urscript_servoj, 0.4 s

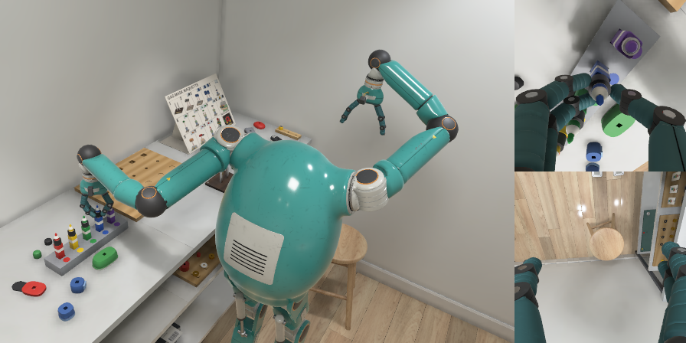R joints 116 51 -52 99 119 -115 -6, 361 -89 1233, 0 0 -100, 0 100 0, 126, tips 0 -75 146, 12 74 147, -12 74 147. L joints -64 15 78 98 -104 97 -135, -279 592 895, 1 -1 -100, 55 -84 1, 16, tips 0 19 145, 12 -18 146, -12 -11 145. Torso joints 474. Base. Camera -1047 -434 1896, 74 39 -55, 52 -85 9
servoj([2.0167, 0.8961, -0.8990, 1.7272, 2.0747, -2.0149, -0.0982]) # right
rq_move(0) # right
set_thumb([0.000, -0.075, 0.146]) # right
set_index([0.012, 0.074, 0.147]) # right
set_middle([-0.012, 0.074, 0.147]) # right
servoj([-1.1170, 0.2543, 1.3621, 1.7080, -1.8173, 1.6916, -2.3592]) # left
rq_move(223) # left
set_thumb([0.000, 0.019, 0.145]) # left
set_index([0.012, -0.018, 0.146]) # left
set_middle([-0.012, -0.011, 0.145]) # left
set_torso([0.474])
set_base([0.000, 0.000, 0.0000])

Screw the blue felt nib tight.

servoj([2.0156, 0.8960, -0.8996, 1.7270, 2.0742, -2.0143, -0.0990]) # right
servoj([-1.0731, 0.2469, 1.4168, 1.7130, -1.8552, 1.7457, -1.8225]) # left
rq_move(208) # left
set_thumb([0.000, 0.022, 0.145]) # left
set_index([0.012, -0.021, 0.146]) # left
set_middle([-0.012, -0.017, 0.145]) # left
